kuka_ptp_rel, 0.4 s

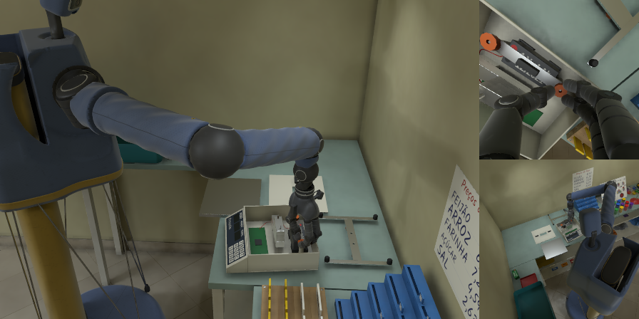R joints 110 73 -128 106 -70 0 -158, 624 -598 88, 1 0 -100, 15 -99 0, 11, tips 0 -18 176, 15 16 177, -15 15 177. Torso joints 747. Base. Camera -78 -1553 1048, 39 78 -49, 89 -45 -1

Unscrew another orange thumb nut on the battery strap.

PTP_REL {A1 -0.05, A2 -0.22, A3 0.06, A4 -0.02, A5 -0.27, A6 -0.19, A7 0.84}
GRIP(9.8)
SET_thumb({thumb_x 0.0, thumb_y -9.2, thumb_z 3.0})
SET_index({index_x 0.0, index_y 5.5, index_z 1.7})
SET_middle({middle_x 0.0, middle_y 6.7, middle_z 1.9})
